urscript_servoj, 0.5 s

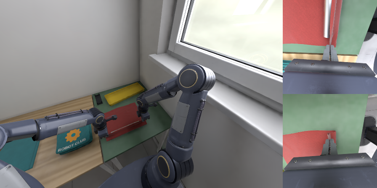R joints 9 23 8 119 -35 43 -61, 385 -238 54, 0 0 -100, -100 6 0, 2. L joints -4 44 31 108 -49 55 -28, 401 37 54, -1 0 -100, -100 6 1, 2. Torso joints 452. Base. Camera 46 -40 692, 64 -35 -68, -47 -88 0
servoj([0.1598, 0.4085, 0.1360, 2.0771, -0.6174, 0.7483, -1.0663]) # right
rq_move(250) # right
servoj([-0.0618, 0.7717, 0.5343, 1.8874, -0.8519, 0.9642, -0.4924]) # left
rq_move(250) # left
set_torso([0.452])
set_base([0.000, 0.000, 0.0000])

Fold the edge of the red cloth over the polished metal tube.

servoj([0.1639, 0.5501, 0.1269, 1.9079, -0.6238, 0.7680, -1.0932]) # right
rq_move(255) # right
servoj([-0.0567, 0.8814, 0.4967, 1.7163, -0.8702, 0.9935, -0.5813]) # left
rq_move(255) # left
set_base([0.000, 0.000, 0.0001])
